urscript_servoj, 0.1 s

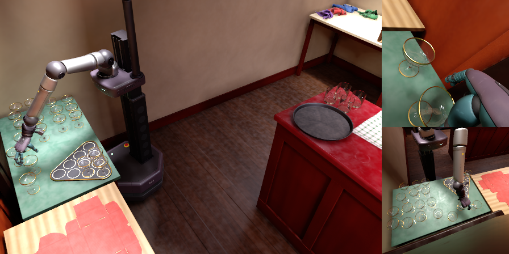R joints -12 76 -21 73 -73 -23 76, 698 36 133, 0 0 -100, 96 28 0, 96, tips 15 -12 123, 24 106 124, 6 107 125, -10 40 66, -22 39 59. Torso joints 837. Base. Camera 893 1605 1483, -53 -53 -66, -71 70 0
servoj([-0.2052, 1.3223, -0.3642, 1.2663, -1.2764, -0.4010, 1.3335])
rq_move(0)
set_thumb([0.015, -0.012, 0.123])
set_index([0.024, 0.106, 0.124])
set_middle([0.006, 0.107, 0.125])
set_ring([-0.010, 0.040, 0.066])
set_little([-0.022, 0.039, 0.059])
set_torso([0.837])
set_base([0.000, 0.000, 0.0000])

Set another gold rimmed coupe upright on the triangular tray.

servoj([-0.2040, 1.3352, -0.3637, 1.2550, -1.2566, -0.3912, 1.3272])
set_little([-0.021, 0.039, 0.059])
